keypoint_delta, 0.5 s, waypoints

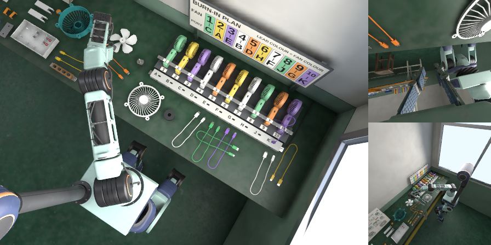R -415 1105 409, -22 61 -77, 96 0 -27, 30. Base. Camera 1232, -1 98 20, 100 1 0

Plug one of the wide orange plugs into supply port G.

R499500501501501499501501499 B498565500
